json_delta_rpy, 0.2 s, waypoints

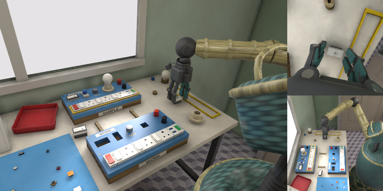R 604 -98 37, 0 0 -100, 23 -97 0, 61. Camera -81 334 509, 80 -30 -52, -32 -94 5

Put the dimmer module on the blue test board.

{"arm": {"position": {"x": 0.1, "y": -0.3, "z": 0.3}, "rotation": {"roll": -0.1, "pitch": 0.4, "yaw": 0.0}, "grip": 0.32}}
